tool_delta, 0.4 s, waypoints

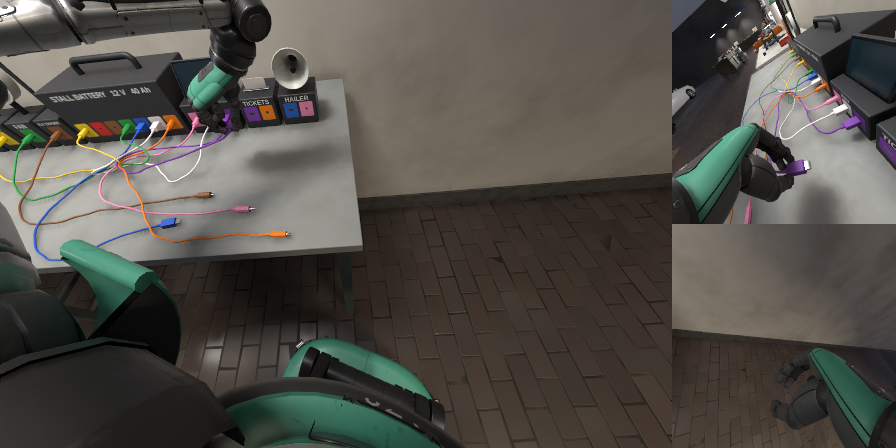R 470 26 69, -1 100 1, 59 0 81, 24, tips 15 27 124, 24 66 125, 6 66 125, -10 40 66, -21 39 59. L -260 277 448, -8 99 9, 98 7 19, 9, tips 12 -32 124, 24 -57 126, 6 -55 125, -10 -43 56, -22 -42 51. Base. Head 21 46. Camera 386, -6 84 54, 100 8 0

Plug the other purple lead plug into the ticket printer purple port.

R500500500500500500501t500500500i500500500m500501500r500500500l500500500 L522515557500501500492t506473490i497515494m499513493r500500500l501501501 B500500500 E500500
